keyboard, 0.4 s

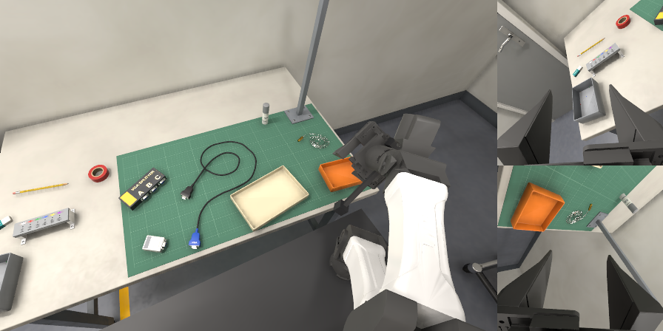R 246 523 368, -2 67 74, -72 -53 45, 72. L -525 504 15, -40 37 84, 82 54 16, 75. Camera 1495, 0 82 57, 100 0 0

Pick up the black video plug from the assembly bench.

R> a52 f12 k3 q4 l3 x2 L> a1 f8 w24 k7 e12 j8
